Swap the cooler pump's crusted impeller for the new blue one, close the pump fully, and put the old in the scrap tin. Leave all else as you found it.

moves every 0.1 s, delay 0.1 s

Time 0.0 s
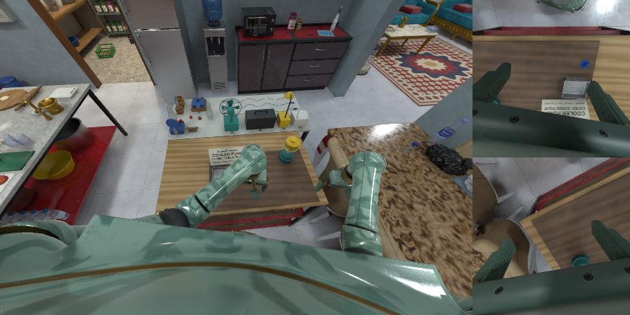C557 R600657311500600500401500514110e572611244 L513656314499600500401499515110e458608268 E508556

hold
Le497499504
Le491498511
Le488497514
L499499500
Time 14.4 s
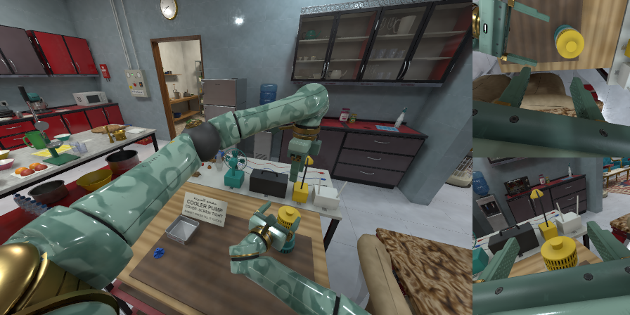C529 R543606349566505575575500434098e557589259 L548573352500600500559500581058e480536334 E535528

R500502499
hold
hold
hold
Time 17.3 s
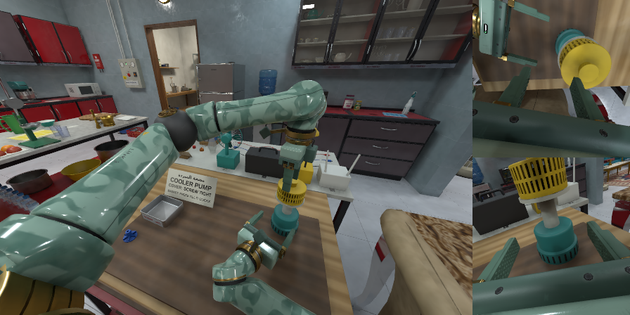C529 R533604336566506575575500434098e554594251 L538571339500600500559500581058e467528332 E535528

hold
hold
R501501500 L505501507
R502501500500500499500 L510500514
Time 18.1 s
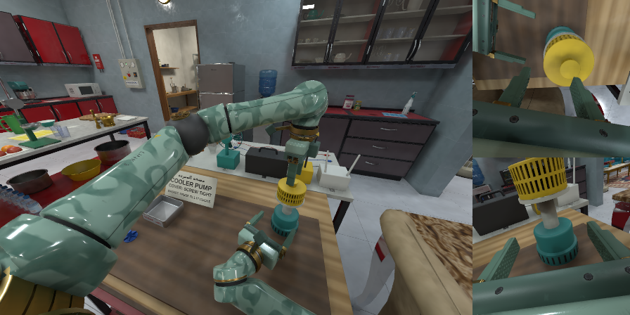C529 R534604336566505575575500434098e555595251 L544572347500600499559501581058e475530331 E535528

L506500508
hold
hold
hold
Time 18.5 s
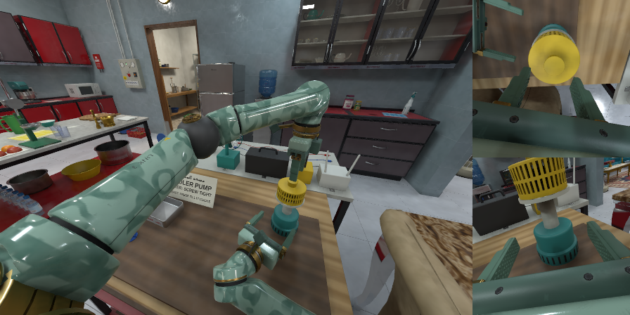C529 R534604336566505575575500434098e554595251 L547572352500600500559501581058e480531329 E535528

R506504508 L500500500
R513508518
R517509524
R519506525 L499500500
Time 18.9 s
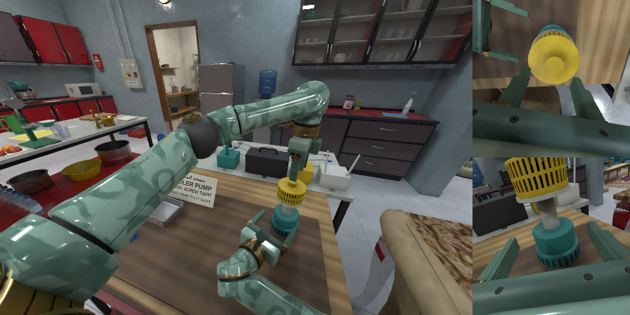C529 R536606339566505575575500434098e555593253 L547572352500600500559500581058e480531329 E535528

R520503525 L498503503
R520501524 L497506506
R519500522 L497511504
R517499519 L498513501
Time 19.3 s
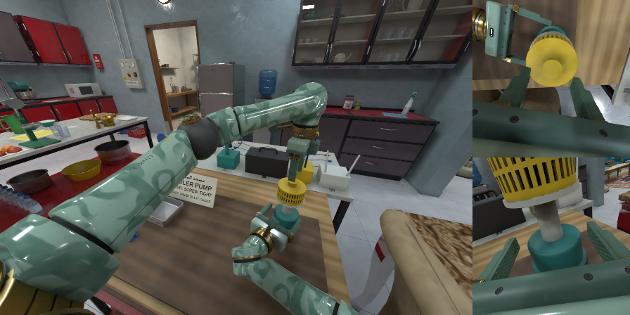C529 R545608351566504575575500434098e554587256 L546573353500600500559500581058e480532329 E535528

R509499511 L500514500
R503499504500500501460 L500514500
R500500500500500500460 L500514499
R500500499500500500460 L500512499
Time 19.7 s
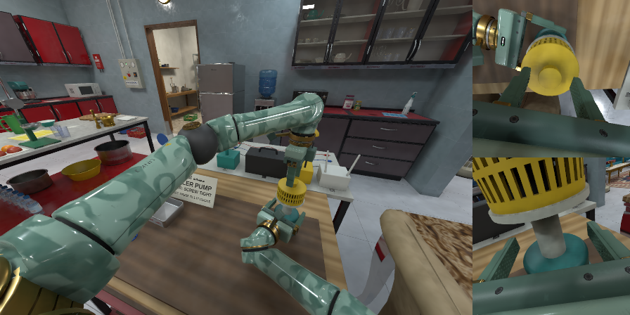C529 R550608356566505575575500434098e553584258 L546580354500600500559500581058e479535330 E535528

L500507499
R500500500500500500460
R500502500500500500460
R499503499500500500460
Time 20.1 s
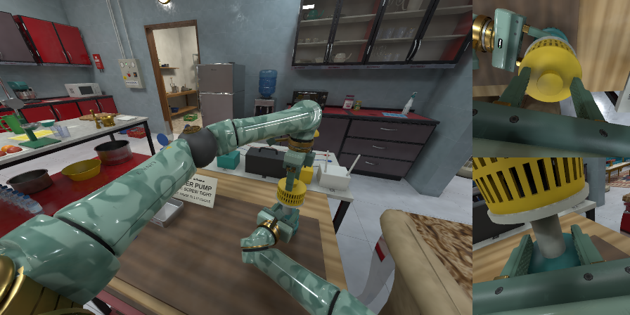C529 R550608356566505575575500434043e553584258 L546583354500600500559500581058e478537331 E535528

R499503499500500500490 L500500500
R499504499499500500490
R499504499499500501490
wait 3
L500500500500500500460
L500500500500500500460
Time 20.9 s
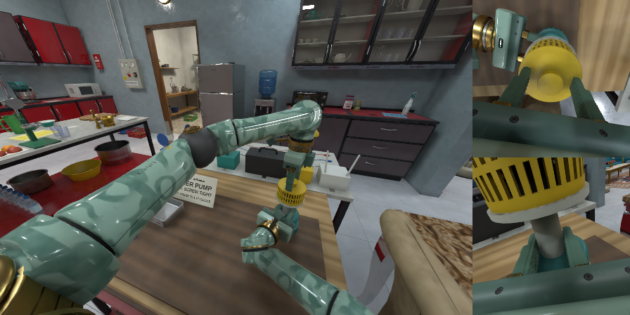C529 R550608357566504575575500434033e553584258 L546583354500600500559500581058e478538331 E535528

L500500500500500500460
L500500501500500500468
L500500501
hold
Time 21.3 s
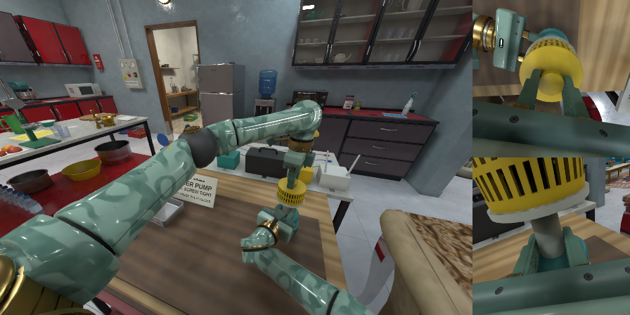C529 R550608357566504575575500434033e553584258 L546583354500600500559500581031e478537331 E535528

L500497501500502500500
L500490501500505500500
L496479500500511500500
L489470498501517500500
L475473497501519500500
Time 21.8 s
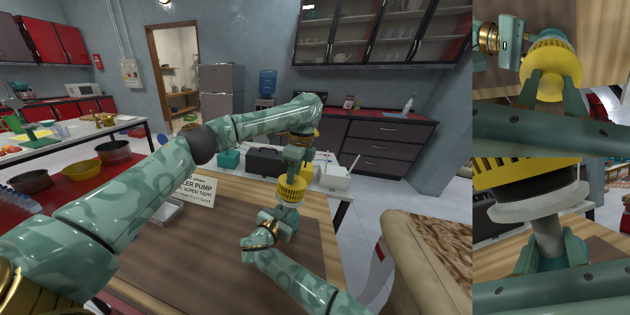C529 R550608357566504575575500434033e552584258 L545577354500600500568500574032e478536331 E535528

L459482496500520500500
L447492495499521500500
L443497494499521500500
L443501493499520501500
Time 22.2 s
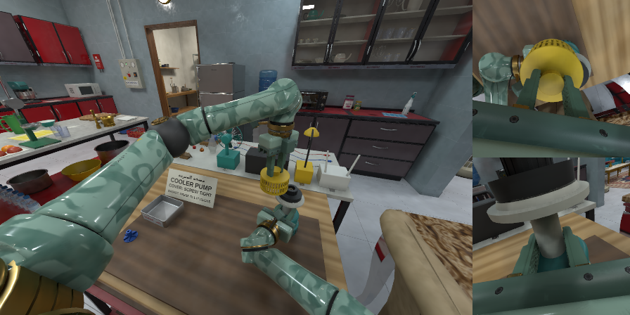C529 R550608357566505575575500434033e552584258 L527570352501600501587499550031e462533335 E535528

L444503494500520501500
L445508494500520501500
L445514494499520501500
L449523494499521501500
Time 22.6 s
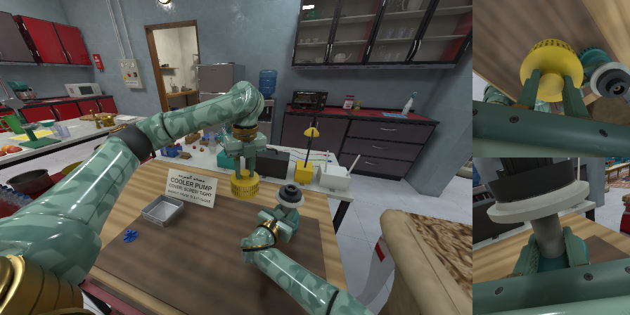C529 R550608357566505575575500434033e553584258 L504573349501600501597499522031e438537336 E535528

L454532495500521501500
L462540496500520501500
L471547497500520500500
L482551499500520500500
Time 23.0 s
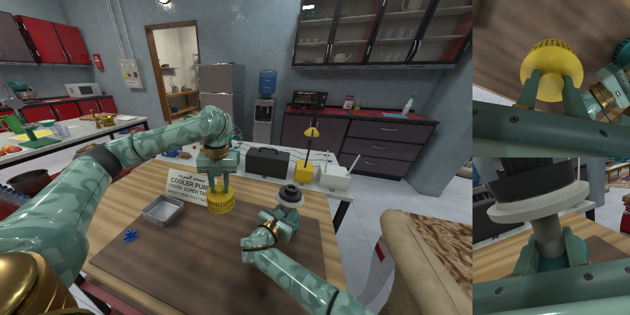C529 R550608357566505575575500434033e553584258 L485587347500600500600500492031e419548332 E535528

L490554500500520500500
L495553500500520500500
L498548500501520500500
L500539500501518500500
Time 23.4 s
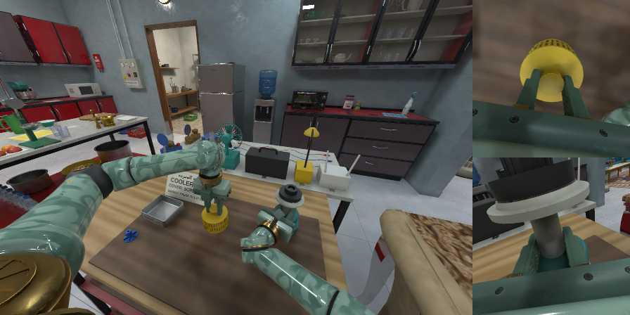C529 R550608357566505575575500434033e553584258 L481610347500600500593500462031e412559327 E535528

L501527500500513500500
L500515500500508500500
hold
hold
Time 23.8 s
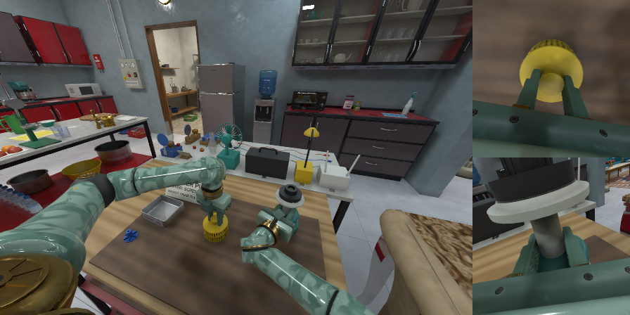C529 R550608357566505575575500434033e552584259 L481619347499600500585501447031e412565327 E535528

hold
L500502500500500499510
L500500500500500499507
L500499500
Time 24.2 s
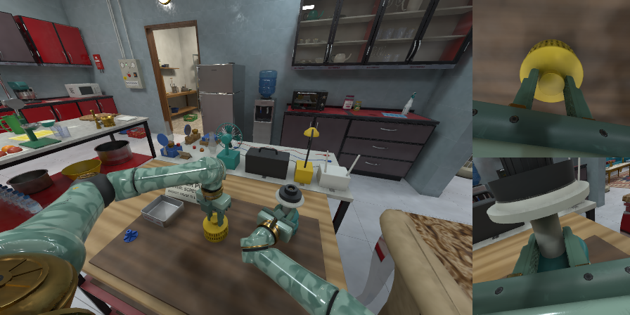C529 R550608357566505575575500434033e552584258 L481619347499600501585501447041e412565326 E535528

L500496500499500499514
L500485500500505500500
L501471500500511500500
L506458500500519500500
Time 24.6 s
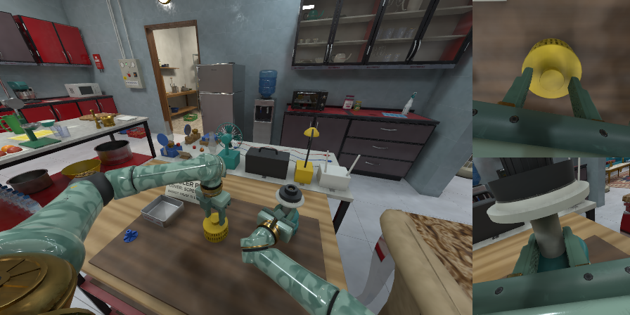C529 R550608357566505575575500434033e553584258 L481615347500600500582500442052e412564326 E535528

L512450501500526500508
L522450502500529500500
L532456503500529500500
L542465504500529500500
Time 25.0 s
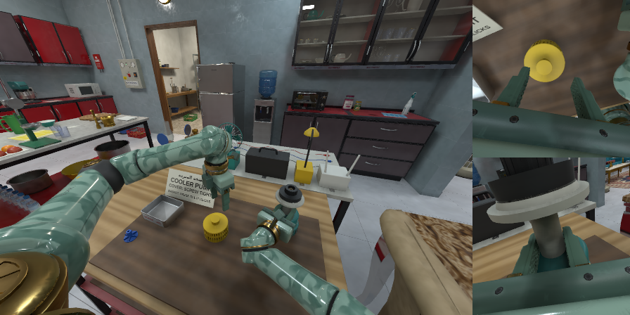C529 R550608357566505575575500434033e553584258 L486597348500600500559500420060e418558331 E535528

L548473505500529500500
L552479505500529500500e553486512
L554485505501529500500e553484508
L555491506501529500500e555490503
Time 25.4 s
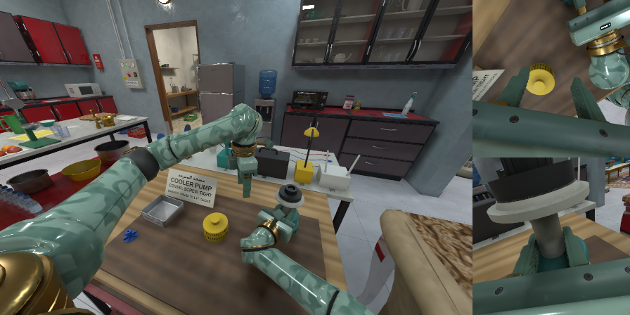C529 R550608357566504575575500434033e553584258 L509583350500600499514499401060e439552337 E535528

L556495506501529500500e558499498
L557498506501529499500
L556500506501528499500
L548503505500522499500
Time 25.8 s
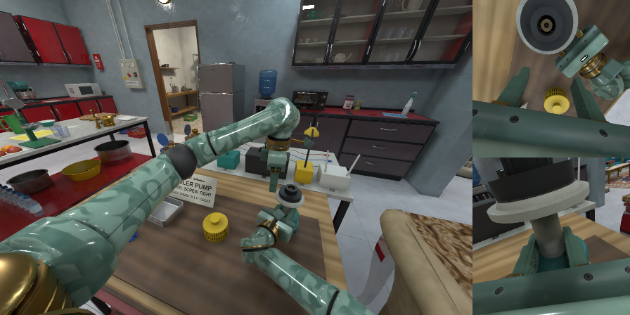C529 R550608357566504575575500434033e553584258 L533581352499600500471500404060e464550336 E535528

L538505504500515499500
L522505503501508499500
hold
hold
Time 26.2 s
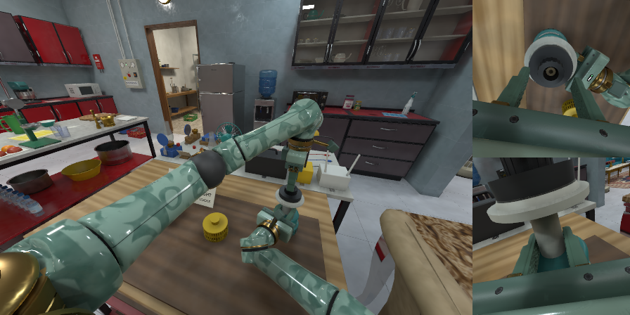C529 R550608357566504575575500434033e552584258 L546582353500600500453500412060e483551330 E535528

hold
hold
hold
L500509501500500500494
L500517501
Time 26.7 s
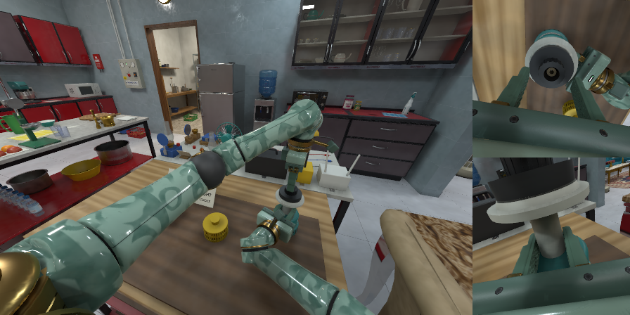C529 R550608357566504575575500434033e553584258 L546582353500600500453500412060e483552330 E535528

L500517500
L500512500
L500506500
L500503500
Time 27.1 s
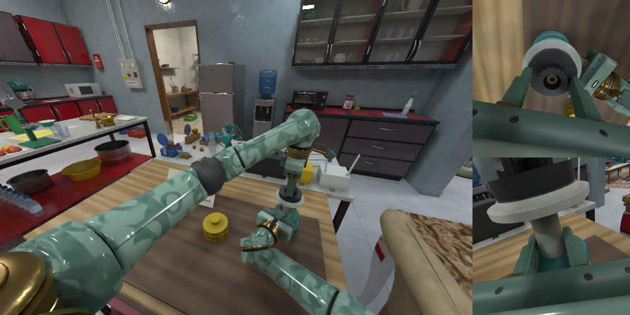C529 R550608356566504575575500434033e553584258 L546589354500600500453500412054e482556329 E535528

hold
hold
L500499500500499500460
L500499500500499500460
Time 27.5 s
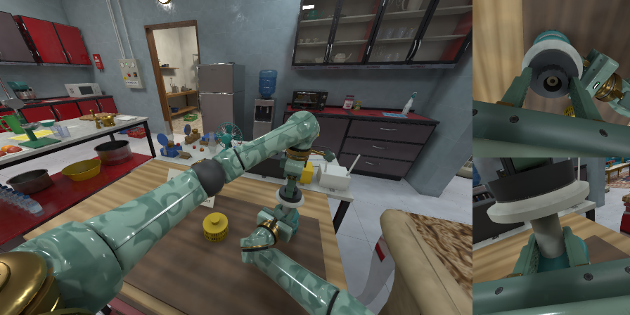C529 R550608357566504575575500434033e553584258 L546589354500600500453500412054e482557329 E535528

L500500500500500500460
L500500501500500500490
L500500501500497500490
L500500501500483500490
